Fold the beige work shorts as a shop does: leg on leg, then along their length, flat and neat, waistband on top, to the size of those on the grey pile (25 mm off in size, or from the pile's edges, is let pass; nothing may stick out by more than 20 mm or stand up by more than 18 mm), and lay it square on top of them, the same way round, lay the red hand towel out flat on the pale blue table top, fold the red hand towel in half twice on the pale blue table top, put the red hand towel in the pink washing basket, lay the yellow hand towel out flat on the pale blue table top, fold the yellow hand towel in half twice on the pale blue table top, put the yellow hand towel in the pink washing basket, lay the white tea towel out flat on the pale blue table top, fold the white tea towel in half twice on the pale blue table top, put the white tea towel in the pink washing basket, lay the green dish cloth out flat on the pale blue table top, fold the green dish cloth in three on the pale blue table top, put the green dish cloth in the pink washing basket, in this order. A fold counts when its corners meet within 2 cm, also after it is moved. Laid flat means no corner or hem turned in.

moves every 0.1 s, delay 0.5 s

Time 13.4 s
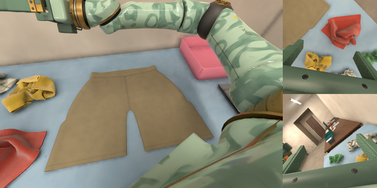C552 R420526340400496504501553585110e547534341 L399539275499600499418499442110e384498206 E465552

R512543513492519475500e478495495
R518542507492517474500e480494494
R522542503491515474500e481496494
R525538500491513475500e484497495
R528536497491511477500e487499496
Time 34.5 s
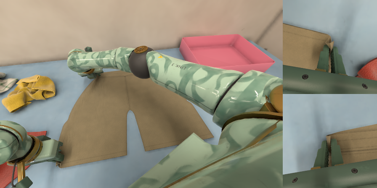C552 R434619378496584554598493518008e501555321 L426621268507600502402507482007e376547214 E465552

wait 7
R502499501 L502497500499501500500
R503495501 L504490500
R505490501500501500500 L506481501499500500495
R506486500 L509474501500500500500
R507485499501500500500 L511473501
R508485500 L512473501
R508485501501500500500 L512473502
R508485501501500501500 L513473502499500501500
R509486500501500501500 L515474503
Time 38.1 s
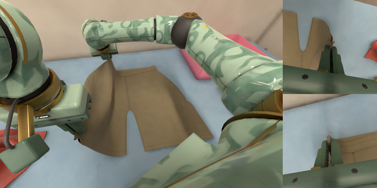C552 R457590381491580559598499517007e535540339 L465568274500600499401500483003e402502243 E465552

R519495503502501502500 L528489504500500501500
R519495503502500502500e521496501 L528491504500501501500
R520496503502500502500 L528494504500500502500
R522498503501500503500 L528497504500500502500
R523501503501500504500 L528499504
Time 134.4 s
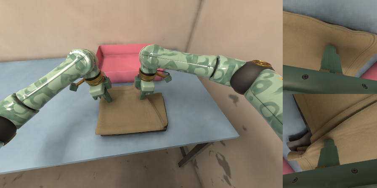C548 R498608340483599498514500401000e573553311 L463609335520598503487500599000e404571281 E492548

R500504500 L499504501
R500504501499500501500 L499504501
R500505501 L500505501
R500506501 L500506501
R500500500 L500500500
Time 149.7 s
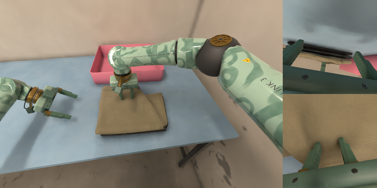C548 R480610342500600500401500487039e543538312 L420615332576565510487500599110e384582254 E492548

hold
R501494499
R501486499500500500503
R501477500
R502472499500500500503
R505470498
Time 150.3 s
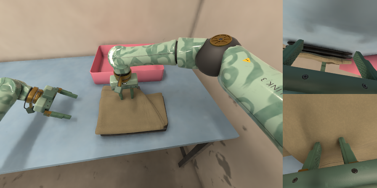C548 R480610342500600500401500487039e543537312 L420615332576564510487500599110e384581254 E492548

R507471495499501500503
R510472492
R513474490500500500503
R516474487
R519475485500500500504
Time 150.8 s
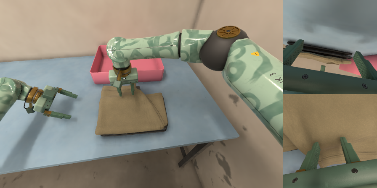C548 R481600341500600500401500487045e546530312 L420615332576564510487500599110e384581254 E492548

R522476483
R524478480499500500503
R526480477
R528481477
R525485480
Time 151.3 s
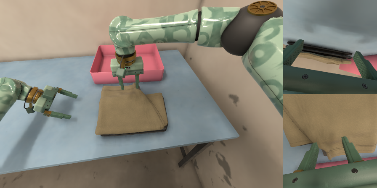C548 R487586336499600500401500487055e556520311 L420615331576564510487500599110e384581254 E492548

R519490484
R510496491
hold
R500500499
hold
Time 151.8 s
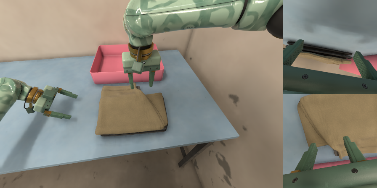C548 R501575326499600500401499487058e572511307 L420615332576564510487500599110e384581254 E492548

hold
hold
R504499499501500500503 L500494498498498502500
R508498499501500500505 L499487496496495504493
R513496498 L499480494493492507500
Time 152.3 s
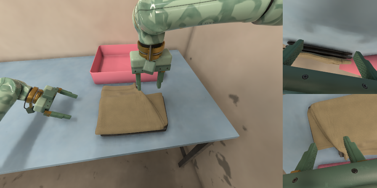C548 R504573322500600499401499487058e574510306 L420615332576565510487500599110e384581254 E492548

R516496497 L499475493491491508490
R518496497 L498473492490490509500
R518496498500500499505 L498474491490490509495
R517496497 L499475491490490509500
R517497497 L499477491489489509496
R516497498 L499479490490489509500
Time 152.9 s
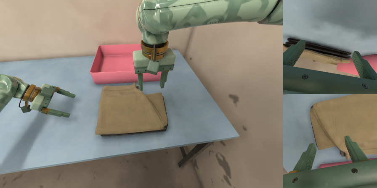C548 R507573322500600500401500487063e577509305 L419610330571569511480504598103e381579252 E492548

R516497498500500500503 L499481490491489508500
R515497497 L499482490492487507500
R515497497 L500483490494486506500
R515498497 L500483490495485506500
R515498498 L500483490495485506497
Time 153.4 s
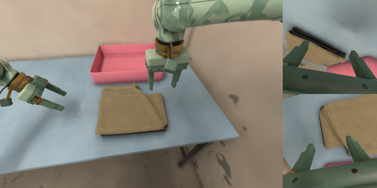C548 R517571321500600500401500487068e587509301 L418596325555583509458518589090e373565251 E492548

R515498498 L500483490495485506500
R515497498500500500503 L500484490495485505500
R515498497 L500485489495484505500
R514498497 L501485488494484506500
R514498498 L501485488494485506500
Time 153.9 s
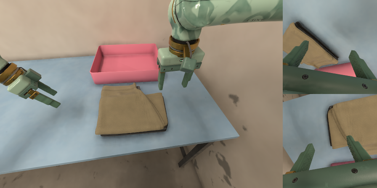C548 R525570320500600500401500487071e595509298 L418587320541591511435521573089e369557249 E492548

R514498498 L501486488495485506497
R514498497 L501487487495485505500
R514498497500500499503 L501487487495485505500
R514499498 L501488487495485506500
R513499498500500500500 L501490487495484506500
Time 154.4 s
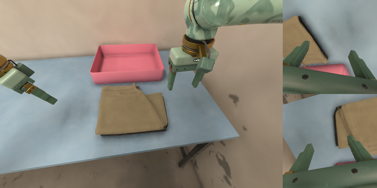C548 R533569319500600501401500487074e602510294 L418579314528595512415519549087e368549249 E492548

R513499498 L502490486495484506500
R513498498 L502491486495485505497
R512498498 L502492486495485505500
R511499498500500500503 L502493486495485506500
R510500498 L502495488495488505500
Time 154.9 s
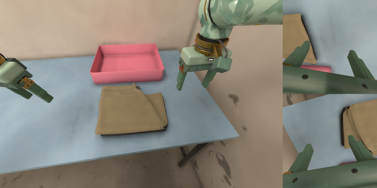C548 R540568318500600501401501487077e608511290 L418572308514599509403512521084e367541249 E492548

R508500499 L502497490496491503500
hold
L500499498
L500499499500500500500
hold
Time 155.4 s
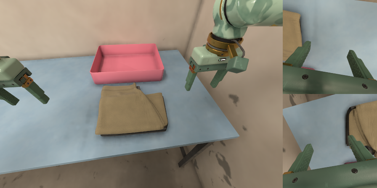C548 R547568317500600501401500487080e613513286 L419568301502600503400502493081e368533251 E492548

hold
L500500500
hold
hold
hold
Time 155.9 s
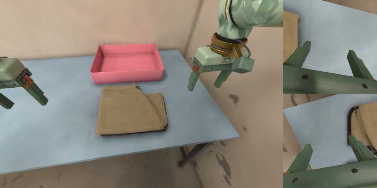C548 R548568317500600501401500487080e613514285 L420568299500600500401500487081e368532251 E492548

B500501500
B500504500
B500508500
B500512500
B501516500
B501520500
B501524500
B501528500
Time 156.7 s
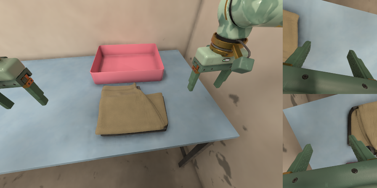C548 R548568317500600501401500487080e612514285 L419568299500600500401500487081e367532250 E492548

B501531500
B501535499
B501539499
B501542500
B501545500
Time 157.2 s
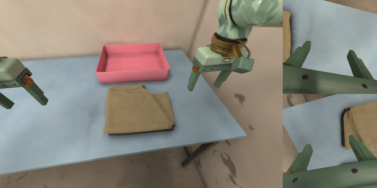C548 R548568317500600501401500487080e611514285 L419568299500600500401500487081e366532250 E492548

R500499499 B502548500
B502552499
B502554500
B502557500
B502559500
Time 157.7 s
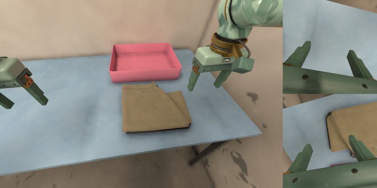C548 R548568317500600501401500487080e611514285 L420568299500600500401500487081e366532250 E492548

B502561499
B502562499
B502564499
B502565500
B502567500
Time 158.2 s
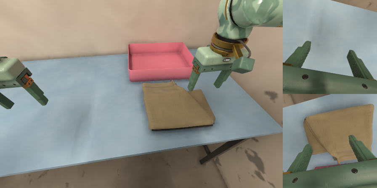C548 R548568317500600501401500487080e610514285 L419568299500600500401500487081e365532250 E492548

B502568500
B502568499
B502568499
B502569499
B502569500
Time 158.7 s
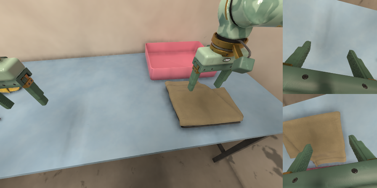C548 R548568317500600501401500487080e609514285 L419568299500600500401500487081e365532250 E492548

B502568500
B502567500
B502567499
B502566499
B502564499
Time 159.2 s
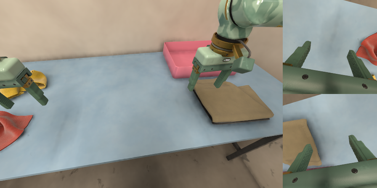C548 R548568317500600501401500487080e609513285 L420568299500600500401500487081e365532250 E492548

B502562500
B502561500
B502559500
B502556499
B502553499
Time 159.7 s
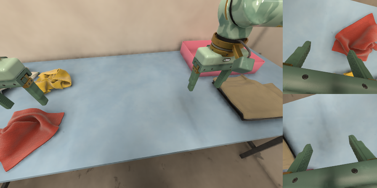C548 R548568317500600501401500487080e610513285 L420568299500600500401500487081e365532250 E492548

B502551500
B501549500
B501546500
B501542500
B502538500
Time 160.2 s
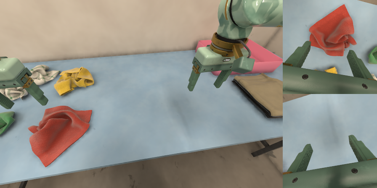C548 R548568317500600501401500487080e611513285 L420568299500600500401500487081e366532250 E492548

B501535499
B501532499
B501528500
B501523500
B501519500
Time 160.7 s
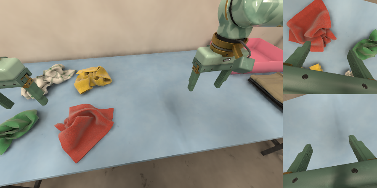C548 R548568317500600501401500487080e612514285 L420568299500600500401500487081e367532251 E492548

B500516500
B500512500
B500508500
hold
hold
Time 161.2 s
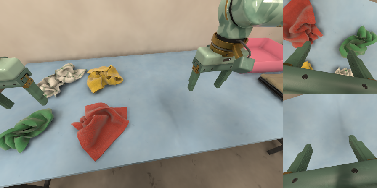C548 R548568317500600501401500487080e614513285 L420568299500600500401500487081e369532251 E492548

hold
hold
hold
E504502
E518509
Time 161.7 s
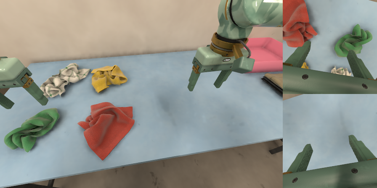C548 R548568317500600501401500487080e613513285 L420568299500600500401500487081e368532251 E492548

E532516
E534517
hold
hold
hold
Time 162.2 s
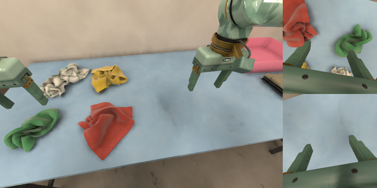C548 R549568317500600501401500488080e614513284 L420568299500600500401500488081e368532252 E492548

hold
hold
hold
hold
R499500500500496500500 L501500499500501500500
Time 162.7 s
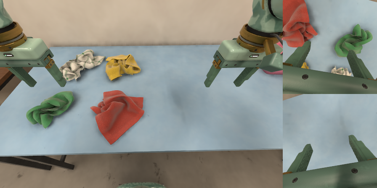C552 R560566310500600501400500500080e620512270 L430567310500600500400500500081e372531269 E500552

R497500501500492500497 L503501498500502500497
R494500502500488500500 L505503496500503500500
R493500503500485500500 L506504496500504500496
R492501503500483500500 L507504496500504500500
R492502503499482500497 L507503496500504500500
R492502503500482500500 L507504495500504500500
R493502503500483500500 L507504495500504500497
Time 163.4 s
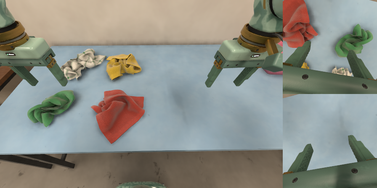C552 R559567311500600501400500493077e619513271 L431567309500600500400500503078e373531270 E500552

R492501503500483500500 L507504495500504500500
R492502503500483500497 L506504496500504500500
R492502503500482500500 L506504496500504500500
R492503503499483500500 L507504496500504500497
R491502504500483500500 L507504495500504500500
